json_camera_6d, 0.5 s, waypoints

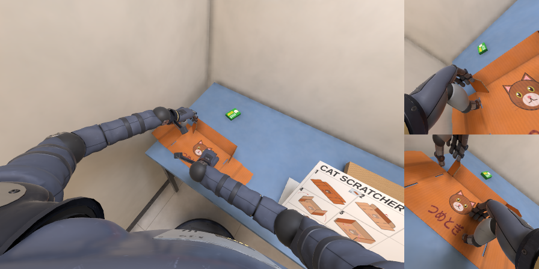R 7 133 810, -11 46 88, 48 -75 46, 48, tips 16 15 124, 21 79 125, 4 78 125, -12 79 122, -28 81 109. L -60 -47 851, 9 45 89, -66 70 -28, 48, tips 15 -15 124, 21 -78 126, 4 -79 125, -12 -80 122, -28 -81 109. Base. Head 12 57. Camera 771, 0 -54 -84
{"right": {"position": [0.007, 0.133, 0.810], "rotation": [-0.868, -0.477, 0.141, 0.484, -0.747, 0.456], "gripper": 0.048, "thumb": [0.016, 0.015, 0.124], "index": [0.021, 0.079, 0.125], "middle": [0.004, 0.078, 0.125], "ring": [-0.012, 0.079, 0.122], "little": [-0.028, 0.081, 0.109]}, "left": {"position": [-0.060, -0.047, 0.851], "rotation": [0.747, 0.557, -0.363, -0.658, 0.697, -0.284], "gripper": 0.048, "thumb": [0.015, -0.015, 0.124], "index": [0.021, -0.078, 0.126], "middle": [0.004, -0.079, 0.125], "ring": [-0.012, -0.080, 0.122], "little": [-0.028, -0.081, 0.109]}, "base": [0.000, 0.000, 0.000], "head": [0.209, 1.000]}

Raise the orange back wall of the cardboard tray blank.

{"right": {"position": [0.007, 0.131, 0.805], "rotation": [-0.868, -0.477, 0.139, 0.480, -0.735, 0.478], "gripper": 0.059, "thumb": [0.015, 0.011, 0.124], "index": [0.021, 0.081, 0.125], "middle": [0.005, 0.091, 0.129], "ring": [-0.012, 0.081, 0.122], "little": [-0.028, 0.083, 0.109]}, "left": {"position": [-0.017, -0.078, 0.869], "rotation": [0.679, 0.538, -0.499, -0.731, 0.563, -0.386], "gripper": 0.054, "thumb": [0.015, -0.013, 0.124], "index": [0.021, -0.081, 0.125], "middle": [0.004, -0.081, 0.125], "ring": [-0.012, -0.082, 0.122], "little": [-0.028, -0.084, 0.109]}, "base": [0.000, 0.000, 0.000], "head": [0.209, 1.000]}
